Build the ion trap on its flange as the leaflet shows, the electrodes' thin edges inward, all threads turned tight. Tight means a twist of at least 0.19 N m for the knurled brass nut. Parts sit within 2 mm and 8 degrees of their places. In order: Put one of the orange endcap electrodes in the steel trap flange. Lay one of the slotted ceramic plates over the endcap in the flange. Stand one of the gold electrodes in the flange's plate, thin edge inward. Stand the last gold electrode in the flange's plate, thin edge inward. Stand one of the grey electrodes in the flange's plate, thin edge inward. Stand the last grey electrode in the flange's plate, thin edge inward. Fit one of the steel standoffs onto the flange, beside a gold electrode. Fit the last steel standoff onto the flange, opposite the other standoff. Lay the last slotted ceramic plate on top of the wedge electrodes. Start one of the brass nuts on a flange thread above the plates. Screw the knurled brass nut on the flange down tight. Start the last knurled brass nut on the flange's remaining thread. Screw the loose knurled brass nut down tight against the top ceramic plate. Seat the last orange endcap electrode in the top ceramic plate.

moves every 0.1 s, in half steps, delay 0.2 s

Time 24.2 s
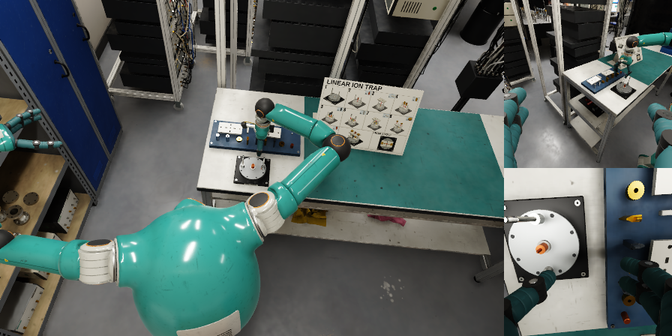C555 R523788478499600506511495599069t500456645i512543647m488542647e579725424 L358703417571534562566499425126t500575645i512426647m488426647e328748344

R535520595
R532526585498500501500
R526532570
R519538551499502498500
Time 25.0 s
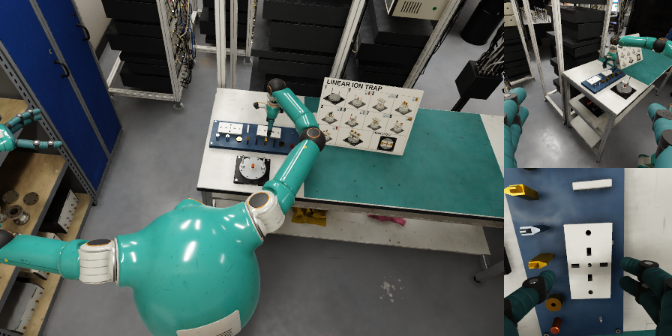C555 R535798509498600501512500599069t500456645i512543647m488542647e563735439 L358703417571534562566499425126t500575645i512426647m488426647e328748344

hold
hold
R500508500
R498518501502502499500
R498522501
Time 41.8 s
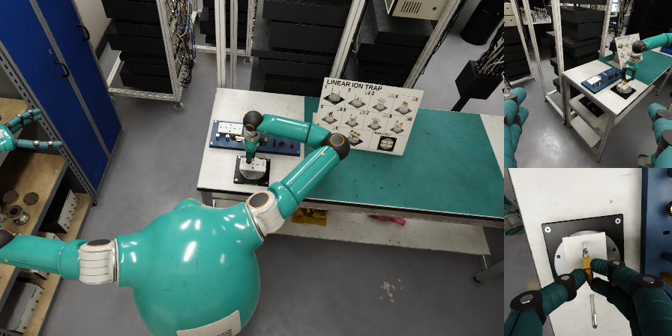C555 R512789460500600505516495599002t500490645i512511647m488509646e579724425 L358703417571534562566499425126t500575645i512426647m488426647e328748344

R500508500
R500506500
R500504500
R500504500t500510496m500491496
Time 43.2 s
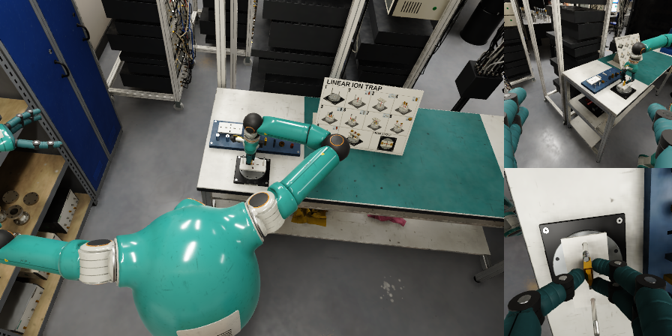C555 R512792460500600505517495598007t500488646i512513647m488511646e579725425 L358703417571534562566499425126t500575645i512426647m488426647e328748344

hold
Ri500499499
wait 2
R500498500
R500484500500502500500
R501470502500506500500
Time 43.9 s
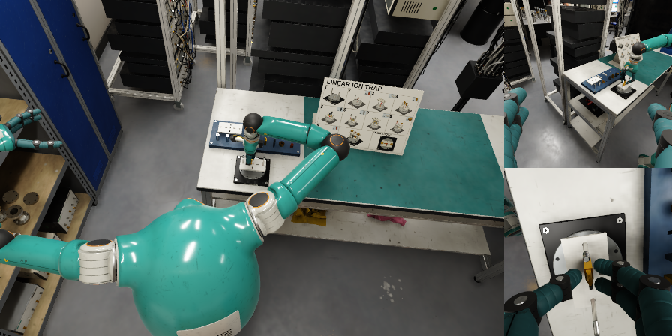C555 R512792460500600505517495598013t500485646i512514646m488514647e579725425 L358703417571534562566499425126t500575645i512426647m488426647e328748344

R505466509500518500500
R508468516500530500500
R513476525498536501500
R516486532498538501500
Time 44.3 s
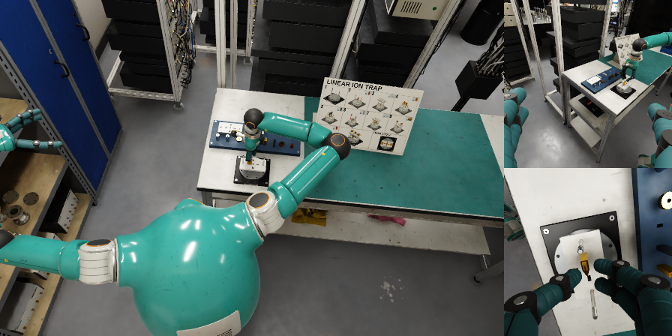C555 R512786461500600505526495596013t500485646i512514646m488514647e579723425 L358703417571534562566499425126t500575645i512426647m488426647e328748344

R518492536500538500500
R518496536500538500500
R518498536500538500500e494496505
R517502534498538501500
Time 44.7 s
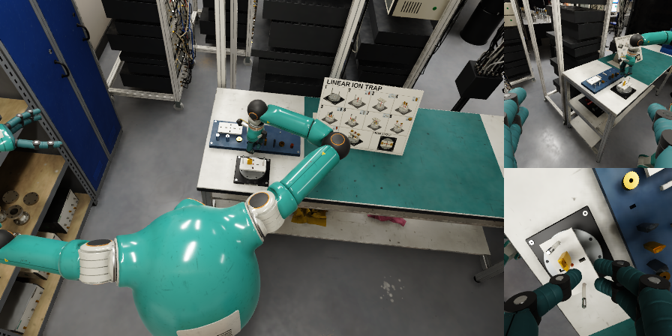C555 R516783468500600504553496585013t500485646i512514646m488514647e578723425 L358703417571534562566499425126t500575645i512426647m488426647e328748344

R515504535498536501500
R518506536500538500500
R518506536500538500500
R517506534500536500500
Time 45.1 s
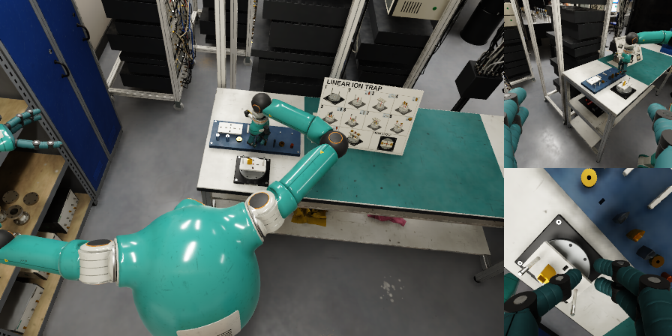C555 R520783476501600503574498567013t500485646i512514646m488514647e577723426 L358703417571534562566499425126t500575645i512426647m488426647e328748344

R517508534500536500500
R517510534500538500500
R517512534500538500500
R519514533500538500500
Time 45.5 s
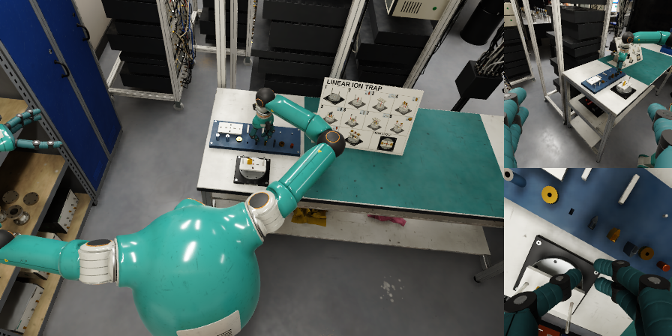C555 R524785483501600502590498543013t500485646i512514646m488514647e575724428 L358703417571534562566499425126t500575645i512426647m488426647e328748344

R516516532500538500500
R516518532501536502500
R515522529501536502500
R513526525498536501500
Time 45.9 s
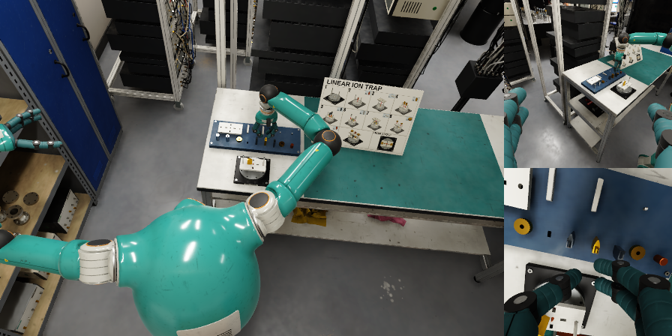C555 R528788490501600501599499515013t500485646i512514646m488514647e573727431 L358703417571534562566499425126t500575645i512426647m488426647e328748344

R508526516500526500500
R503522505500514500500
R500512500
hold
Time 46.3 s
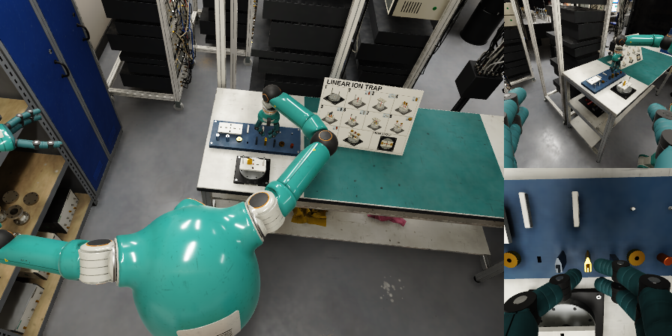C555 R530793495500600500600500493013t500485646i512514646m488514647e571730433 L358703417571534562566499425126t500575645i512426647m488426647e328748344

hold
R500512500
R502522499500502500500
R502526499
R500524500
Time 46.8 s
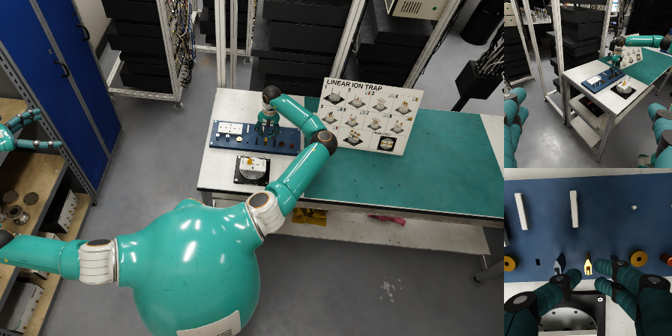C555 R530795495500600500600500492013t500485646i512514646m488514647e571731433 L358703417571534562566499425126t500575645i512426647m488426647e328748344

R500520500
R500512500
R500506500
hold
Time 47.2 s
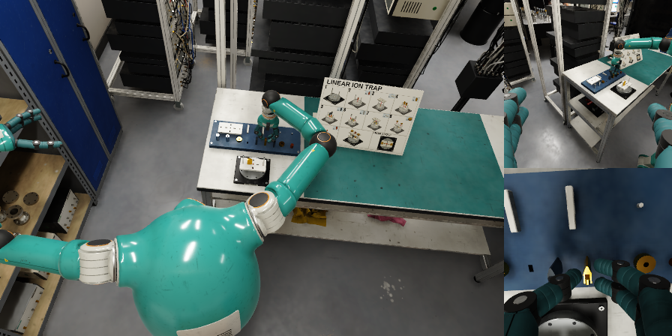C555 R530800495500600500600500491013t500485646i512514646m488514647e571733433 L358703417571534562566499425126t500575645i512426647m488426647e328748344

hold
hold
Rt500506499i500496500m500495500
hold
Rt500506500i500496500m500495500
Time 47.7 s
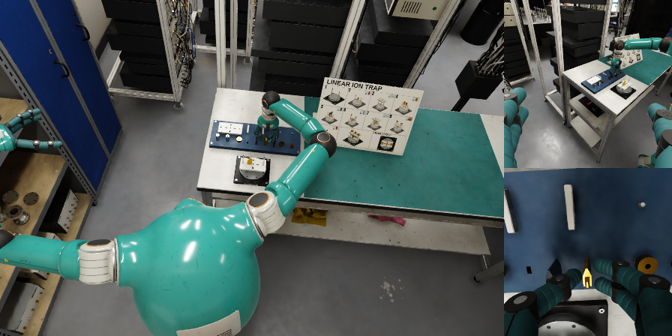C555 R530801495500600500600500491012t500485646i512514646m488514647e571733433 L358703417571534562566499425126t500575645i512426647m488426647e328748344

Rt500499500i500495500m500499500
Rt500499500
Ri500495500
Rt500501500i500499500m500499500
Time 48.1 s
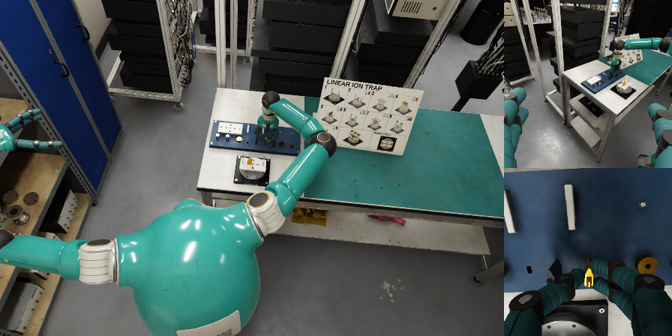C555 R530801495500600500600500491005t500488646i512510647m488512647e571733433 L358703417571534562566499425126t500575645i512426647m488426647e328748344

Rt500506498i500498499m500496499
Rt500510496i500496498m500493497
Rt500511495i500494497m500492496
R500492500i500493497
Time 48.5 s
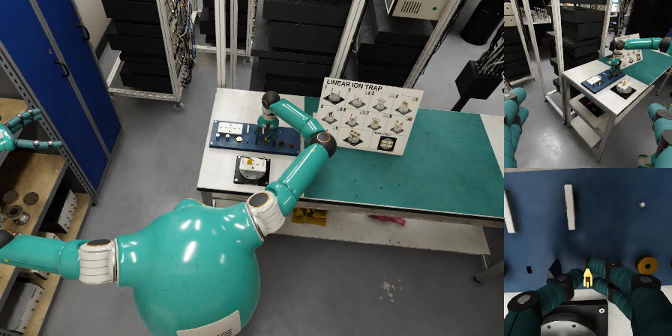C555 R530801495500600500600500491004t500488646i512508647m488511647e571733433 L358703417571534562566499425126t500575645i512426647m488426647e328748344

R500478500t500510496m500492497
R498470496501490502500i500492497
R496472488500476500500
R494476480500466500500m500491497e509480491
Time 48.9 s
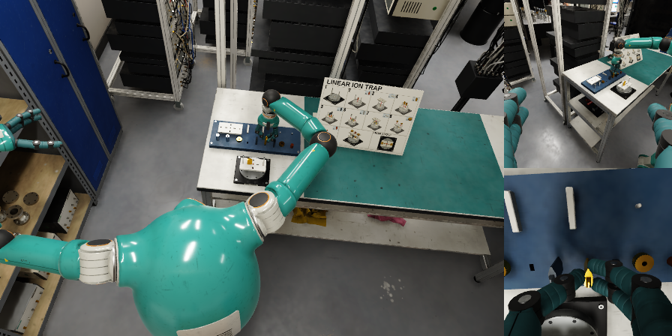C555 R530798495500600500600500492002t500489645i512508646m488510646e571732433 L358703417571534562566499425126t500575645i512426647m488426647e328748344

R493478477500464500500
R493482472500462500500
R492484471500462500500
R492486471500464500500
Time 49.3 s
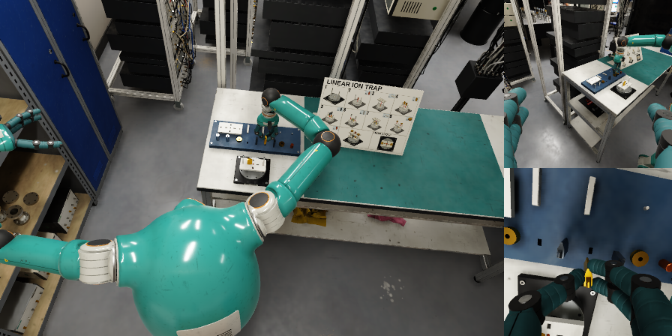C555 R529793490500600501599500517002t500489645i512508646m488510647e573729431 L358703417571534562566499425126t500575645i512426647m488426647e328748344

R490486471498464501500
R490488471498464501500
R492488471500464500500
R492490471500464500500
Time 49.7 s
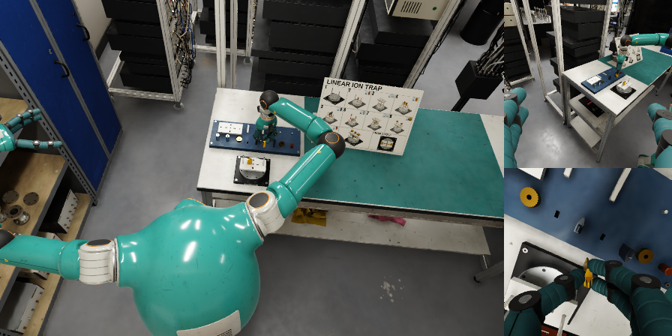C555 R527790484500600500590500544002t500489645i512508646m488510647e576726428 L358703417571534562566499425126t500575645i512426647m488426647e328748344

R492490471500464500500
R491490469500464500500
R489492470500464500500
R489492470500464500500
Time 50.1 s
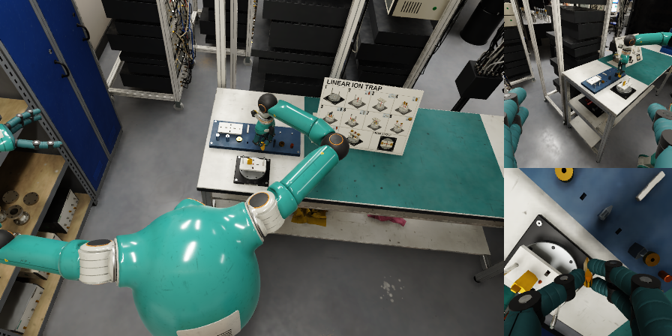C555 R525788477500600501575499567002t500489645i512508646m488510647e578725426 L358703417571534562566499425126t500575645i512426647m488426647e328748344

R491492469497464499500
R491492469497462499500
R491494469500462500500
R491496469500464500500
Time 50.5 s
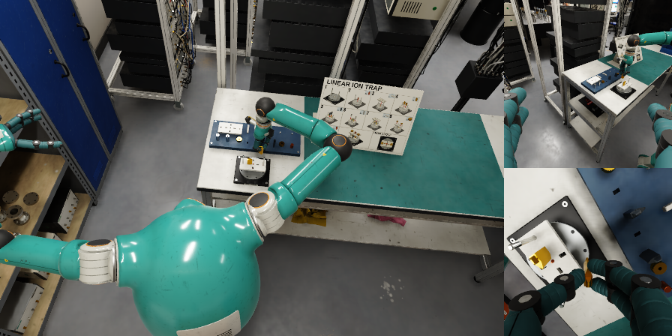C555 R523786471500600500553499585002t500489645i512508646m488510647e580723423 L358703417571534562566499425126t500575645i512426647m488426647e328748344

R491496469500464500500
R491500469500464500500
R492506471500464500500
R493512477498470501500
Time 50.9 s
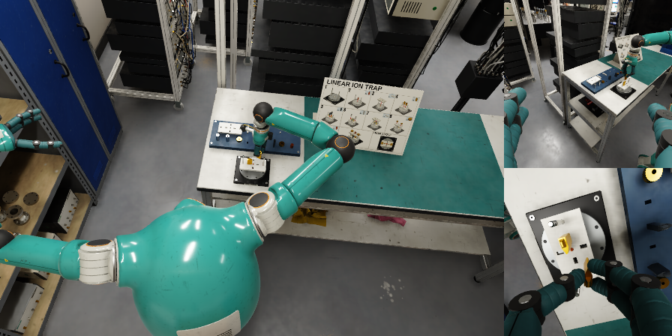C555 R521785464500600501527499596002t500489645i512508646m488510647e581722421 L358703417571534562566499425126t500575645i512426647m488426647e328748344

R496516488498482501500
R498514496500492500500
R499508498
hold
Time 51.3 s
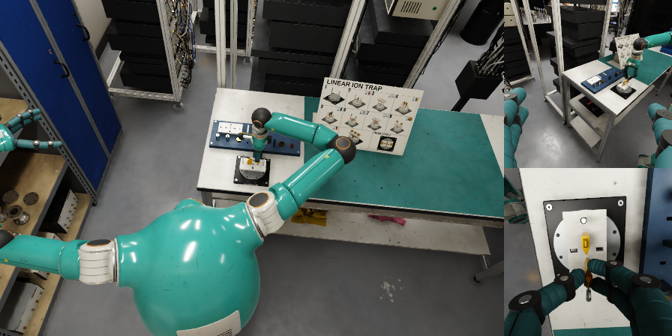C555 R519788460500600501509499600002t500489645i512508646m488510647e582722420 L358703417571534562566499425126t500575645i512426647m488426647e328748344

R500500500500500500500
hold
R500502500503496501500
R500504500507488501500
R500506500507488501500
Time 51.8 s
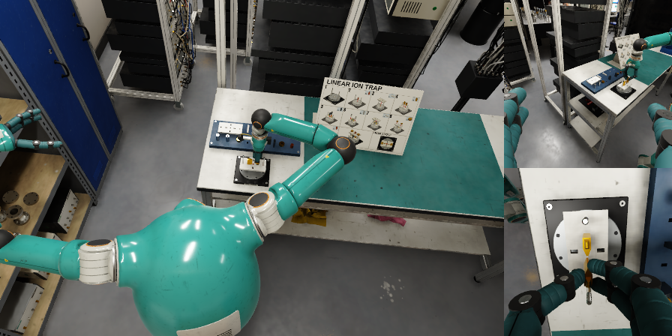C555 R519788460500600501508499600002t500489645i512508646m488510647e582722420 L358703417571534562566499425126t500575645i512426647m488426647e328748344

R499506498504494500500
R500506500e498496501
R501506502e498494501
R500506500
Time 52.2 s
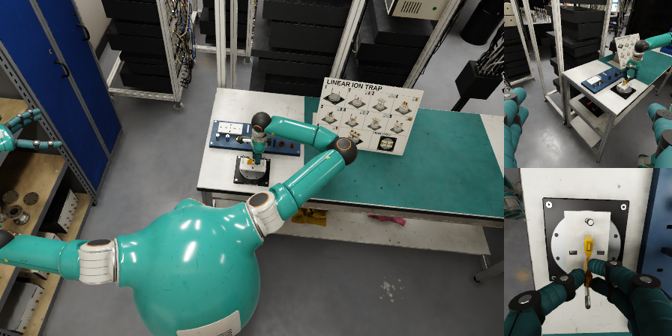C555 R519790459500600506501494600002t500489645i512508646m488510647e583722419 L358703417571534562566499425126t500575645i512426647m488426647e328748344

R500506500
hold
R500506500
hold
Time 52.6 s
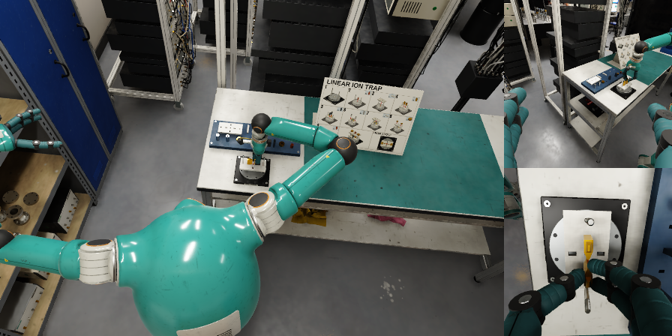C555 R519791460500600506501494600002t500489645i512508646m488510647e583722419 L358703416571534562566499425126t500575645i512426647m488426647e328748344

hold
hold
Rt500505498i500496498m500496498
Rt500499500i500499500m500499500
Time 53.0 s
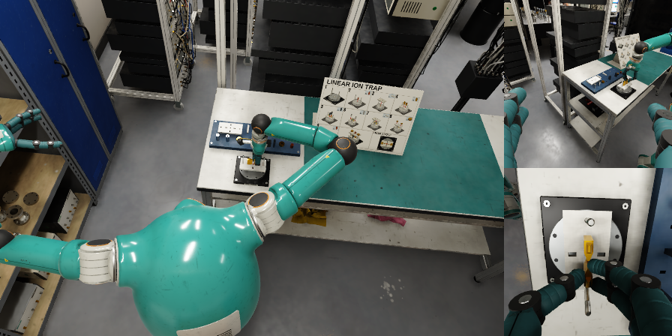C555 R519792460500600506501494600003t500489645i512508647m488510647e583722419 L358703417571534562566499425126t500575645i512426647m488426647e328748344

Rt500498500i500502500m500502500
Rt500497500i500503500m500503500
Rt500497500i500504500m500504500
Rt500496500i500506500m500504500
Rt500498500
Rt500499500
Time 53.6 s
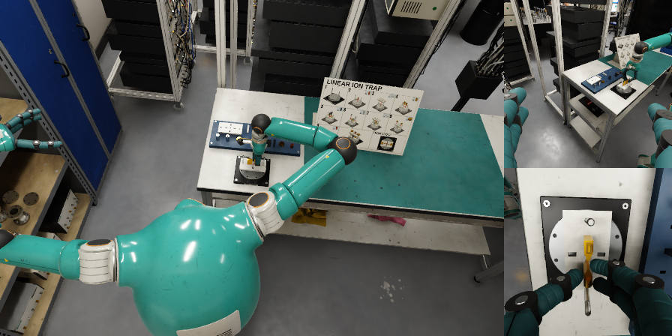C555 R519792460500600506501494600009t500485646i512511647m488513647e583722419 L358703417571534562566499425126t500575645i512426647m488426647e328748344

hold
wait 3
R500492500
R500476500500502500500
R504466507499510498500
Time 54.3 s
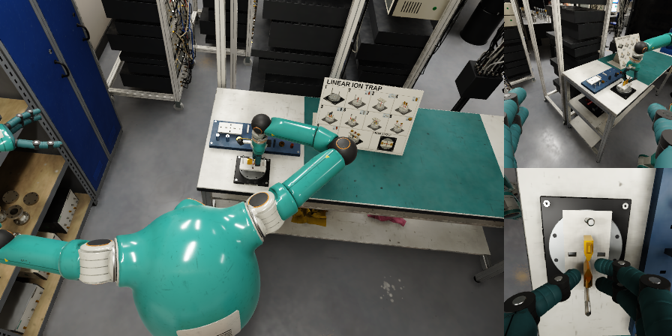C555 R519792460500600506501494600014t500484646i512515647m488515647e583722419 L358703417571534562566499425126t500575645i512426647m488426647e328748344

R509464518495524496500
R515470530493532495500
R521480541493536495500
R525492544493536495500
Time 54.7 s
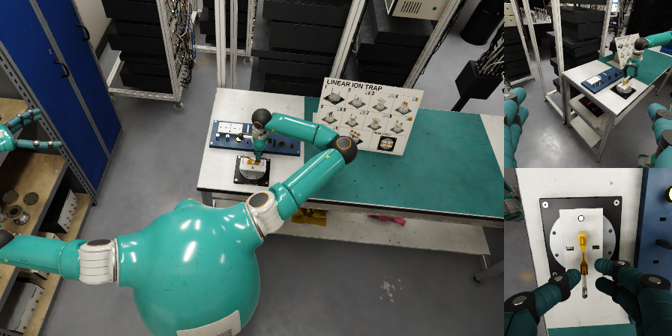C555 R520786461502600504510496599014t500484646i512515647m488515647e582720420 L358703416571534562566499425126t500575645i512426647m488426647e328748344

R525498545494536496500
R525502545494536496500
R525506545494536496500
R524508546494534496500
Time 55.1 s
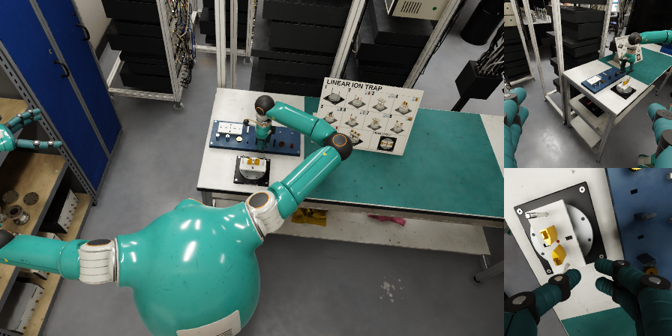C555 R525783470505600497537501593014t500484646i512515647m488515647e579722424 L358703417571534562566499425126t500575645i512426647m488426647e328748344

R525510545494534496500
R525512544492536497500
R525514544492536497500
R525516544493534499500
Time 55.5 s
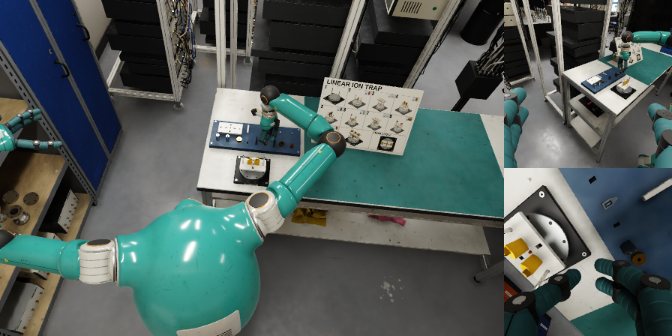C555 R531784480505599490560505580014t500484646i512515647m488515647e576725428 L358703417571534562566499425126t500575645i512426647m488426647e328748344

R525518544493534499500
R523524540493534499500
R518530536494534501500
R513530525496528500500
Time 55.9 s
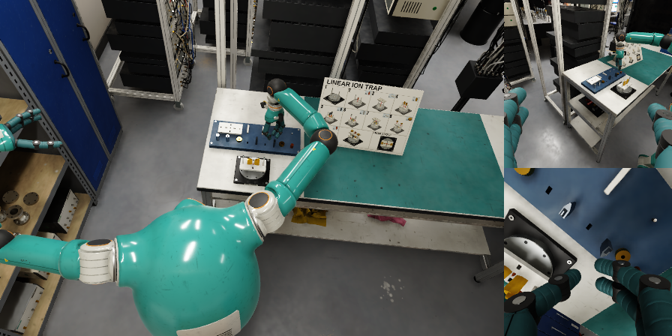C555 R537788489502598482579509560014t500484646i512515647m488515647e570729434 L358703417571534562566499425126t500575645i512426647m488426647e328748344

R506526512497516499500
R502518504
hold
hold
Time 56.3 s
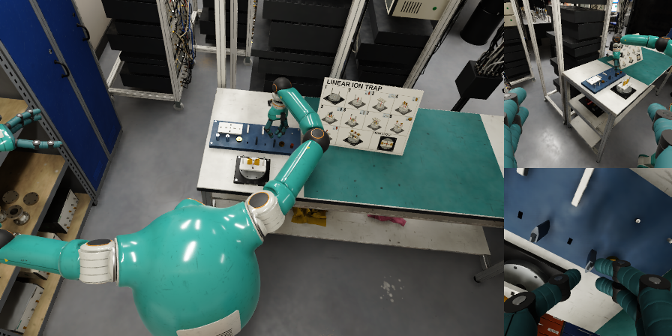C555 R540794495498598478590512543014t500484646i512515647m488515647e565733437 L358703417571534562566499425126t500575645i512426647m488426647e328748344

hold
R500510500
R500522500
R500528500
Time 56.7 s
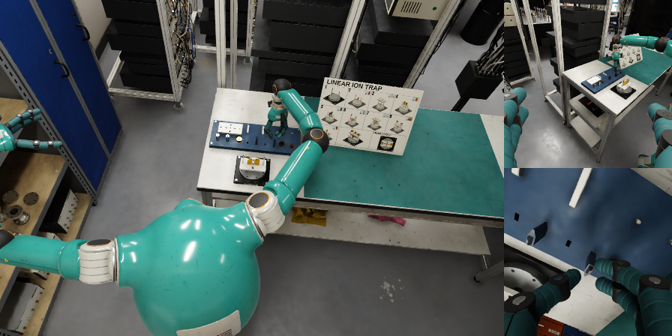C555 R540795495498598478590512543014t500484646i512515647m488515647e565734437 L358703417571534562566499425126t500575645i512426647m488426647e328748344

R500524500
R500518500
R500512500
R500508500
